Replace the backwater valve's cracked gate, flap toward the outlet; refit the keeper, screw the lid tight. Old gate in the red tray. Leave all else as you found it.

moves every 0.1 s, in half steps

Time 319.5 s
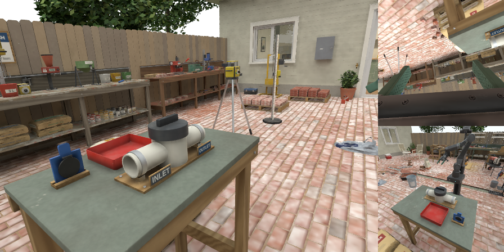C517 R627524398459561568411488456110e619437286

hold
B504500500
B515502500
B530503499
R493502504 B544505499
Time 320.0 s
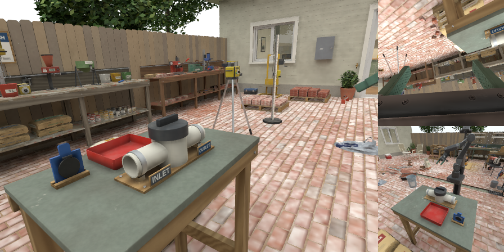C517 R620524403459560568411488457110e614436290

B553506499
B556506499
B555506498
B550505498
B542504499
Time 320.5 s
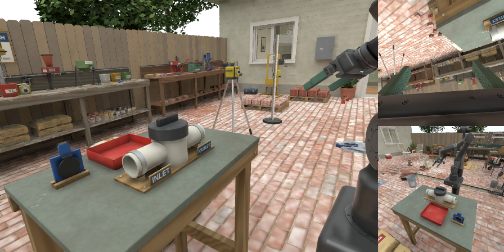C517 R596524421459561568410488457110e589437308

B530503500
B515502500
hold
hold
hold
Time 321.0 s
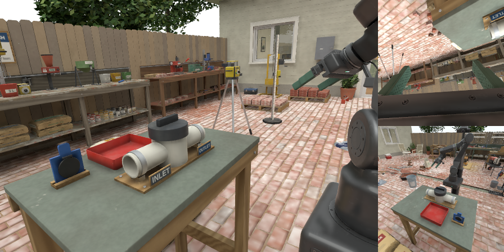C517 R592524424459561568410488457110e583437313

hold
hold
hold
hold
R477500501499498496460
R456502500499494492460
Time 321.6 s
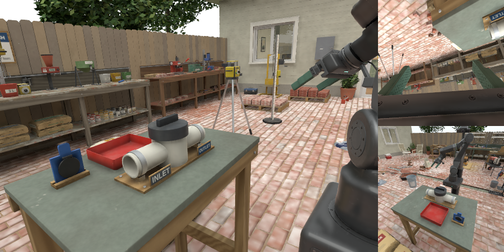C517 R590524425460561568411489457110e585437311

R446502496501490485460
R444504497500486479500
R445502499500480475500
R443502499500476473460
R435502500501474470474
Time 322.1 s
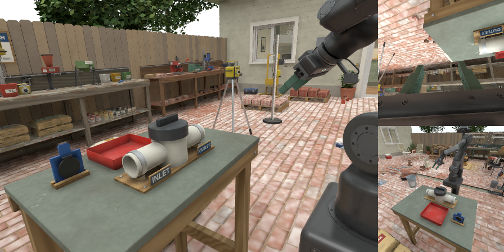C517 R575525424463569562418507443051e606439307

R449502499501480477500
R477502499
hold
hold
hold
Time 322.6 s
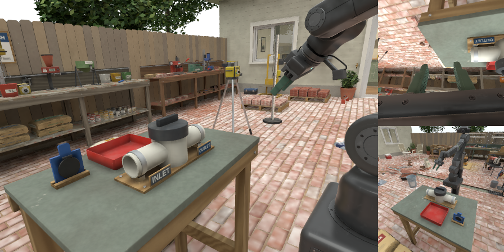C517 R569525424465573559425515436044e613438312

R480496509498490492500
R459490517498478486500
R441490525496470480500
R426488526494462475500
R409488525493452471500
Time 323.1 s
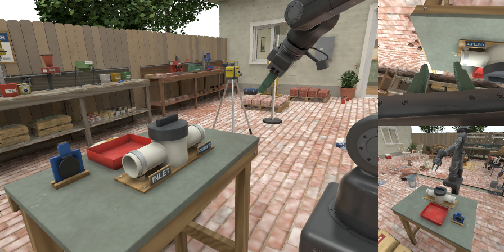C517 R556523428465580548444523421044e609434324

R396490523492446469500
R388494519492444469500
R386496511495444470500
R387500503495442470500
R389502496493442471500
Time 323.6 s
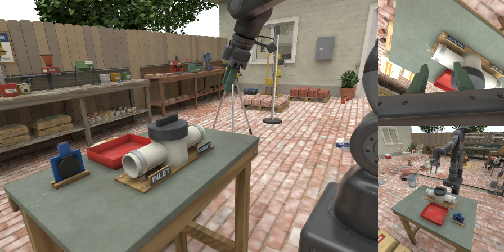C517 R526521432472593525501526403044e592431348

R389506489493442473500
R389510481492442475500
R393514474492444475500
R397516468493444477500
R403516460493446479500
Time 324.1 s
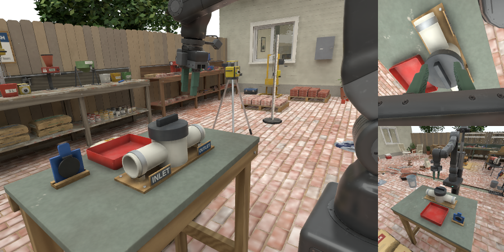C517 R496525427489599507557512419044e567436364

R413516459493450479500
R435514466493462485500
R459510476495476491500
R483502487499488496500
hold
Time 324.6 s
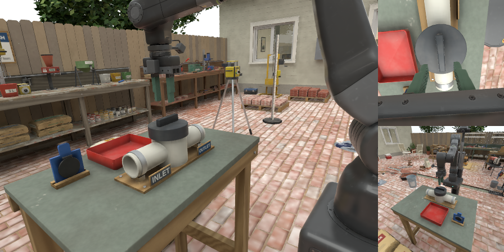C517 R479528419501600501580500440044e551442367

hold
hold
hold
hold
R504498499
R506498500
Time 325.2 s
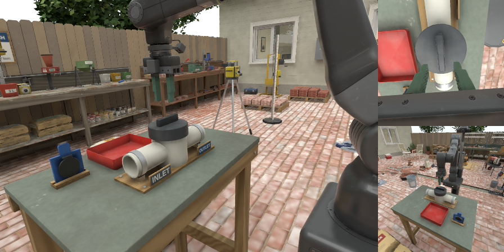C517 R480528419500600501580500440044e551441367

hold
R502498499
hold
hold
R507520502498500501492
R508544506
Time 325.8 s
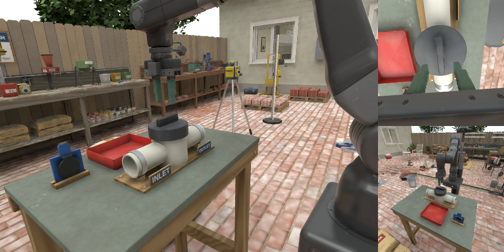C517 R480531419500600500580500440044e551442367

R506562506
R505568503
R504556501
R504536499
R504516499
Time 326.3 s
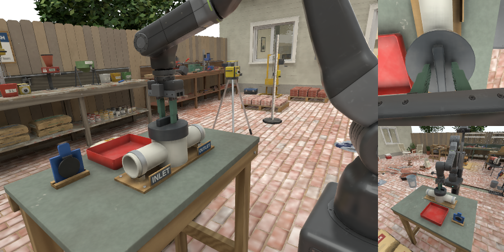C517 R481546420500600500580499440036e546444370

hold
R502498499
R502498499500500500464
hold
hold
hold
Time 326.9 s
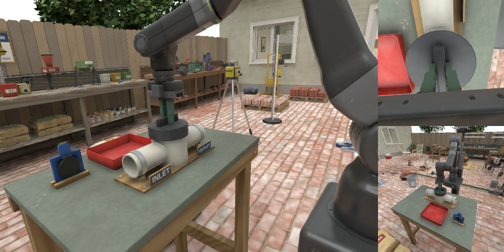C517 R481546420500600500580500440016e546445370

hold
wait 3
R503498497500492500500
R503498497500482500500
R503498497500466500500
R503498497500448500500
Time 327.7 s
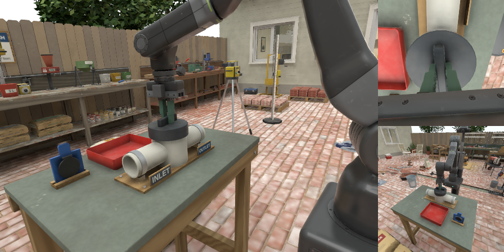C517 R481546420500600500589500455015e546444370

R503498497500426500500
R503498497500408500500
R503498497498394501500
R503498497498388501500
R505498496498386501500
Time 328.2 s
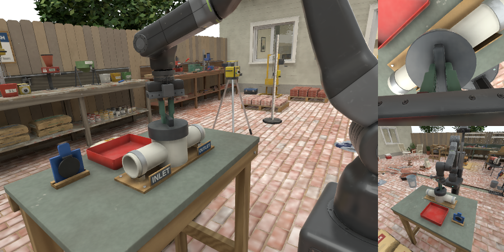C517 R481546420500600500589500545015e546445370

R505498496498384501500
R506498498498384501500
R506498498498386501500
R506498498498386501500
R506498498498384501500
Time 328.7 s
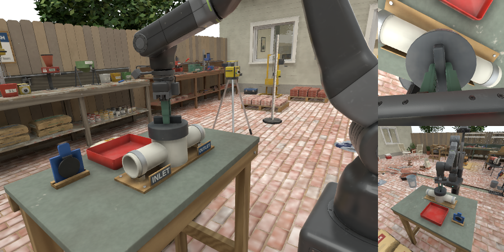C517 R480545420500600500500500600015e546444370

R506498500498384501500
R506498500498384501500
R506498500498386501500
R506498500498396501540
R507498502498442501540
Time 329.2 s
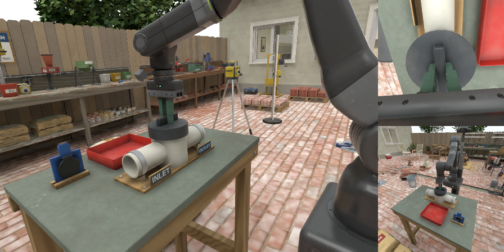C517 R480545420500600500416500554015e546444370

R507498502498500501540
R507498502498550501540
R502498499500582500540
R502500499499602498540
R502500499500612500540
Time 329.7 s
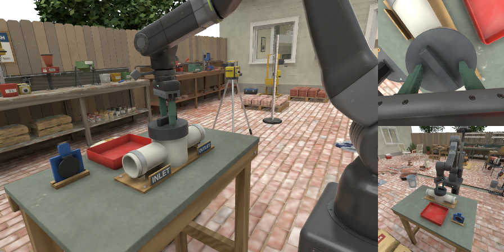C517 R481545420500600500466500594074e546444370

R502498499500616500536
R501498497500616500500
R502498499500616500500
R502498499500616500500
R502498499500616500500
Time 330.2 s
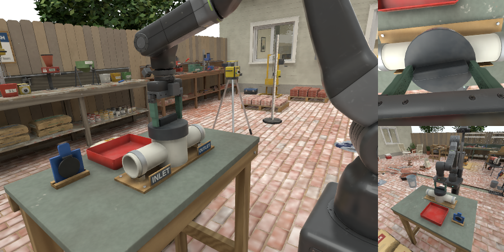C517 R481545420500600500570500572100e546444370

R502500499500618500500
R502498499500618500500
R502498499500616500460
R502498499500616500460
R502498499500606500460
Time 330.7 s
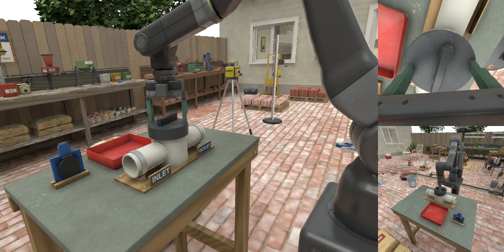C517 R481545420500600500595500469100e546444370

R502498499500556500500
R502498499500500500500
R502498499500452500460
R502498499501416502460
R502498499501396502461
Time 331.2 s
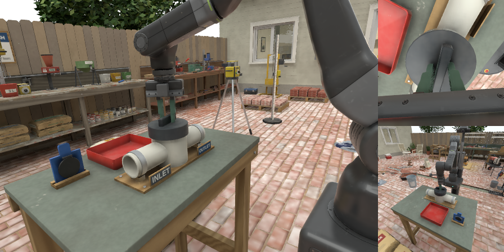C517 R481545420500600500600500499017e546444370

R504498499500388500500
R504498501500384500500
R504498499500384500500
R504498499500384500500
R504498501500384500500
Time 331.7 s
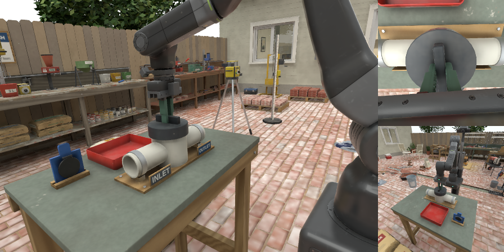C517 R481545420500600500545500589015e546444370

R504498501500384500500
R504498501500384500500
R504498501500384500500
R504498501498384501500
R504498501498384501500
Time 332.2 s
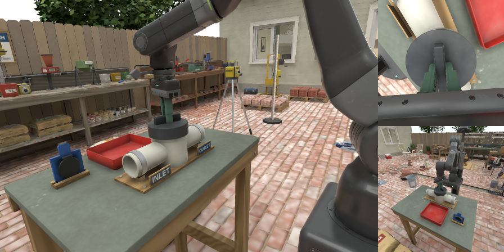C517 R481545420500600500439500580015e546444370

R504498501498392501500
R504498499498432501500
hold
hold
hold
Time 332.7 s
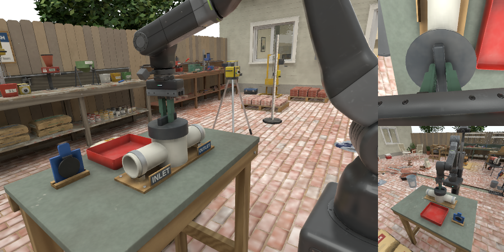C517 R481545420500600500413500549015e547444370

R504500501498510501540
R504500501498524501540
R504500501498554501540
R504498499500584500540
R502498499500604500540
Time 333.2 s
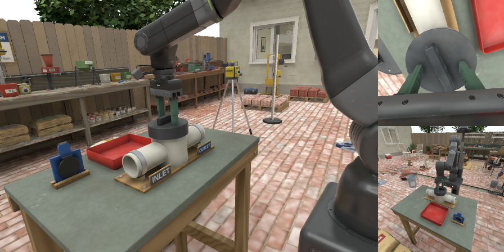C517 R481545420500600500446500584074e547444370

R502498499500614500535
R502498499500616500500
R501498497500616500500
R502500499500616500500
R502500499500616500500
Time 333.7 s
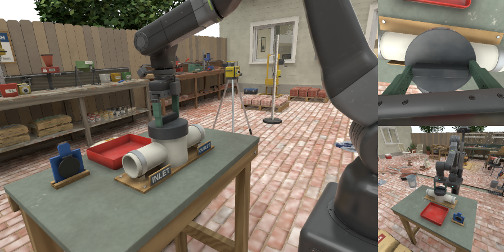C517 R481545420500600500552500585099e547444370

R502498499500616500500
R502498499500616500500
R502498499500616500500
R502498499500618500460
R502498499500618500460
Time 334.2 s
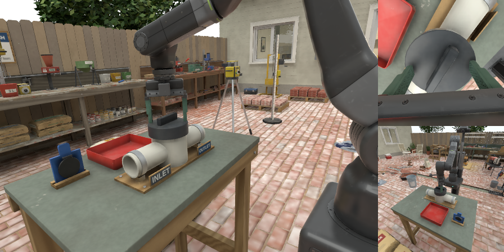C517 R481545420500600500599500490095e546444370

R502498499500606500460
R502498499500556500460
R502498499500500500460
R502498499500450500460
R502498499501416502460
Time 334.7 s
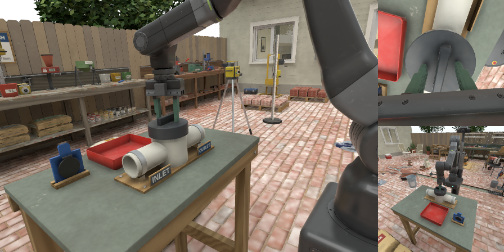C517 R481545420500600500598500480038e546444370

R502498499501398502460
R504498499500388500473
R504498499500384500500
R504498499500384500500
R504498499500382500500
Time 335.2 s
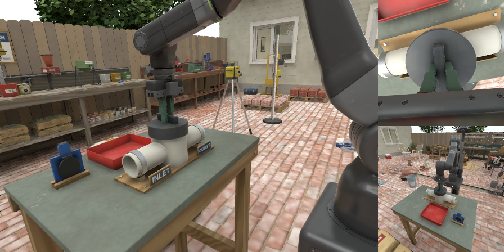C517 R481544420500600500564500577016e547444370

R504498501500382500500
R504498501500384500500
R504498501498384501500
R504498499498384501500
R504498499498384501500
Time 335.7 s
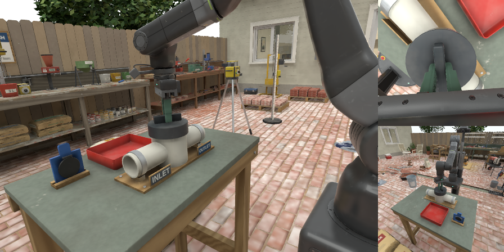C517 R481544420500600500459500591015e547444370

R504498499498384501500
R504498499498394501540
R504498499498442501540
R504498499498500501540
R504498499498550501540
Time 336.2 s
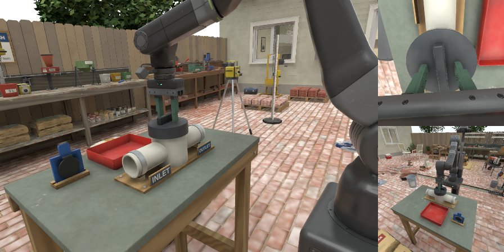C517 R481544420500600500420500560055e547444370

R502500499500584500540
R502500499500604500540
R502498499500612500540
R502498499500616500540
R502498499500616500523
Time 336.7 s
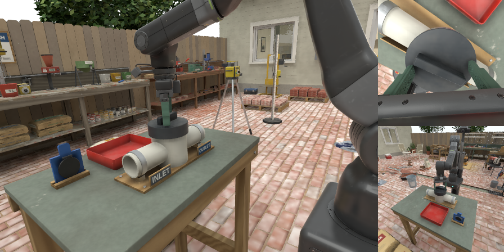C517 R481544420500600500510500599100e547444370

R502500499500616500500
R502498499500616500500
R502498499500616500500
R502498499500616500500
R502500499500618500500
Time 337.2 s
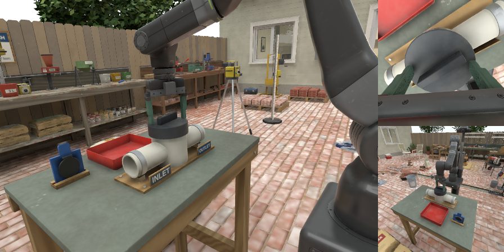C517 R481544420500600500594500535099e547444370

R502500499500618500460
R502498499500616500460
R502498499500606500460
R502498499500558500500
R502498499500500500460
